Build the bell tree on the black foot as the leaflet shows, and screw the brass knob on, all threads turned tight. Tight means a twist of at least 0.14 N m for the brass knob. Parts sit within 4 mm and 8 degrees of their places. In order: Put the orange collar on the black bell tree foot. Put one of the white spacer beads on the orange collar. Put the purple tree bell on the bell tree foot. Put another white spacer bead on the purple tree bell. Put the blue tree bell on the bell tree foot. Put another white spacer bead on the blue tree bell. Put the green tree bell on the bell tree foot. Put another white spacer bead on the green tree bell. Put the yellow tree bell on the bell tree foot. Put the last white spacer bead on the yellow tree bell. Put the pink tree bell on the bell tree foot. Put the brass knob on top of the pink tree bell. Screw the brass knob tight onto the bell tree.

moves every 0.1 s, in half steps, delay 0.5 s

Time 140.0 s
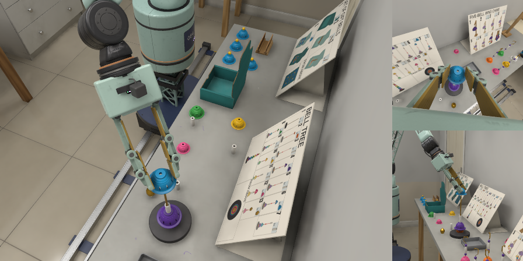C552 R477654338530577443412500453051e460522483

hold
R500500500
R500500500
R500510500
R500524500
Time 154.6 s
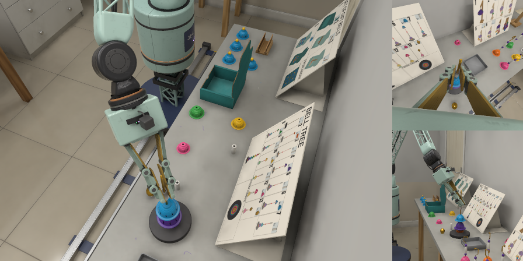C552 R478680337528579446412500453013e460535469

hold
hold
R500500500500500500540
R500500500500500500540
R500500500500500500540
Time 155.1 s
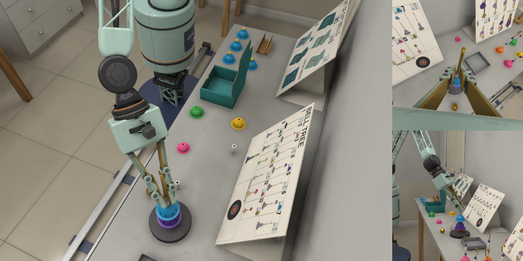C552 R478685337528579446412500453013e460537468

R500500500500500500540
R500500500500500500534
hold
hold
hold
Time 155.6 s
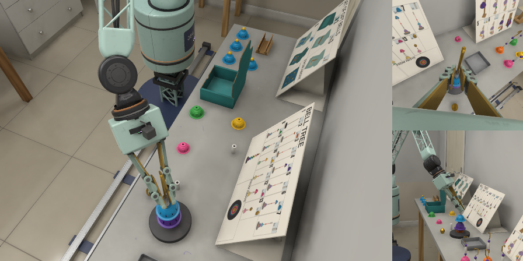C552 R478685337528579446412500453026e460537468

R499498502
R494496510
R488490525
R481484551500498500500
R474482575500494500500
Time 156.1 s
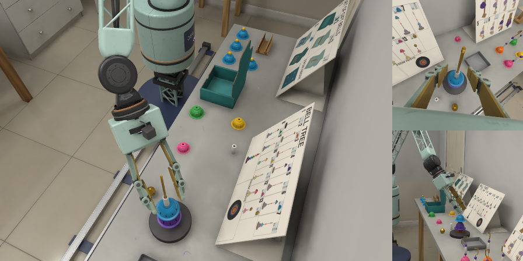C552 R478685337528579446412500453067e460537468

R478490597502490501500
R490500609503488499500
R507514614503482499500
R516526614504478500500
R525534612504476500500
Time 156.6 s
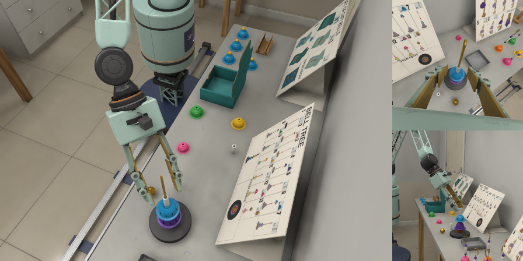C552 R474683346529579446412499452067e458531474

R530536611505476498500
R533536610505476498500
R533538610505474498500
R533536610505474498500
R530538611505474498500
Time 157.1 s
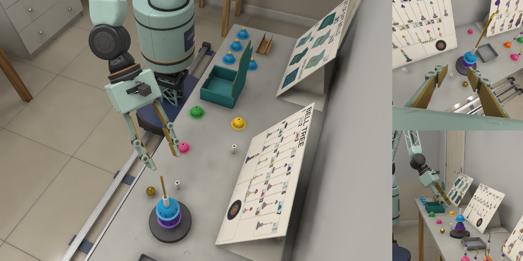C552 R475686374536579450420498440067e455522483

R532538612505474498500
R533538610505474498500
R533538610505474498500
R533536610504474497500
R529536608504474497500
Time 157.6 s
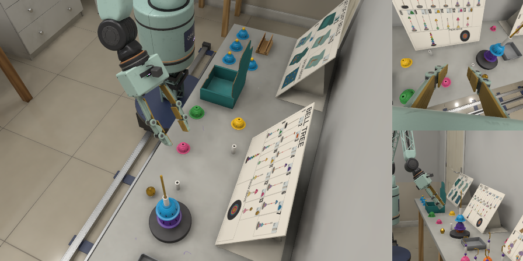C552 R483694402544579458433498426067e453520486

R529534603504476500500
R527530591504478500500
R523524577505482498500
R517520555505486498500
R513514539504488497500
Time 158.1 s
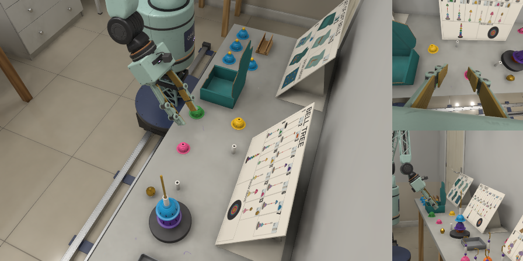C552 R491703429552579468449498414067e452522485

R510510524503492499500
R503506515
R504504509503496499500
R502502505
hold
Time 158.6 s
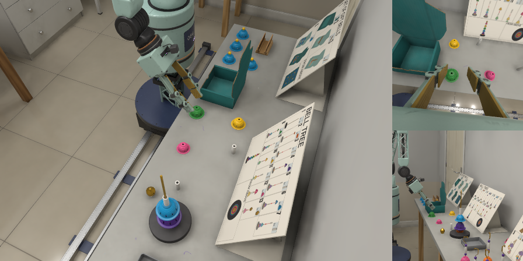C552 R496709447555580476461499408067e452524482

hold
hold
hold
R504512500
R508526498
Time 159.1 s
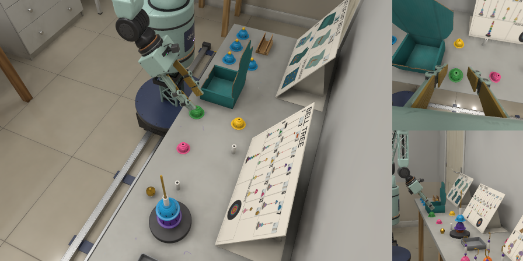C552 R497710449556580478463500407067e451525481

R514544496
R514554496
R509548496
R504534497
R499518502
R500510500
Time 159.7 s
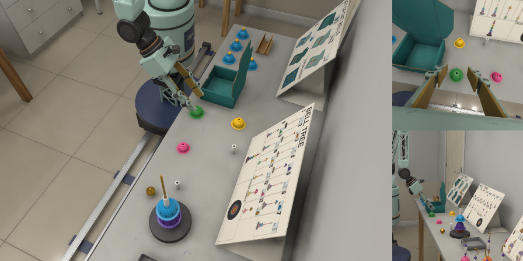C552 R498713449556580478464500407067e452529476

R500504500
hold
hold
R499500502
hold
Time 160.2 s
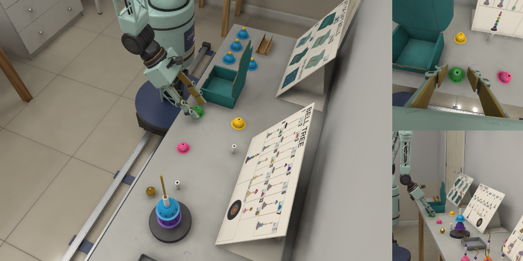C552 R499722448556580478464500407067e452537468

hold
R500500500500500500466
hold
hold
hold
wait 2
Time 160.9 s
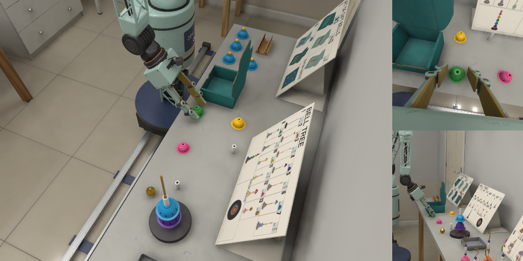C552 R499723448556580478463500407067e452537468

R500492500
R500480500
R498458495500502500500
R497432485500504500500
R491412470500506500500
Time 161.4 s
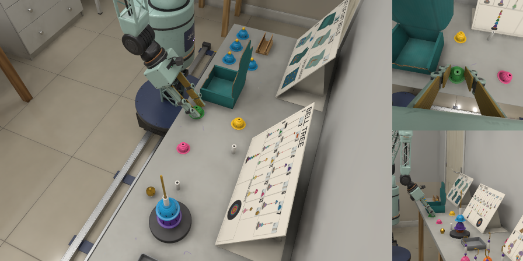C552 R499723448556580478463500407047e452537468

R487406449500510500500
R482414430500512500500
R479424415500516500500
R475432406498518499500
R475438401498520499500
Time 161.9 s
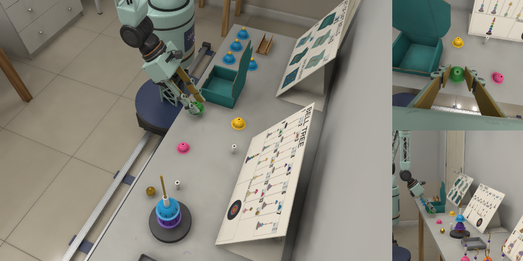C552 R498710445555580476461500408047e454525480

R473440400497522498500
R473440400496522500500
R473438400496522500500
R476438400496522500500
R476440400496524500500
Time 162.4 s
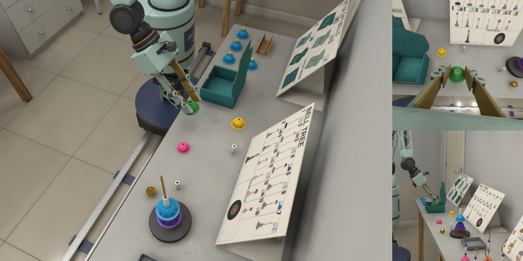C552 R492691424552581471449501414047e456514494

R475440401496522500500
R473440400496522500500
R473440400497522501500
R475440401497522501500
R478440401495522502500
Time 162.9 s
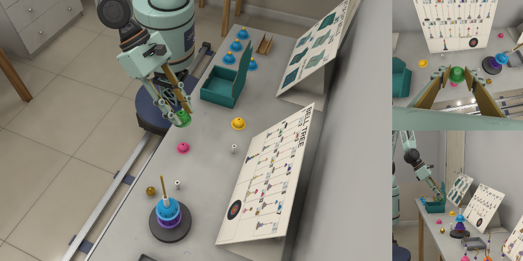C552 R486675399546580462435501424047e457511499

R477440402495522502500
R477442402496522500500
R476446411496520500500
R479454422494518499500
R486464439494514499500
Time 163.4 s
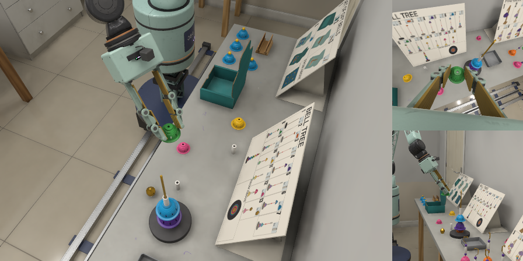C552 R478660374538581455422501437047e458511498

R489474457496510500500
R495486472497506501500
R498490483497504501500
R499494490
R498498495498502499500
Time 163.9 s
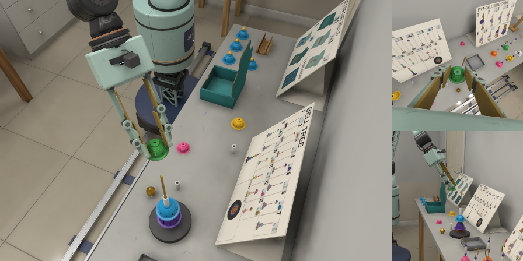C552 R473647353530581449413501450047e458514494

R499498497
hold
hold
R504500493
R509502484
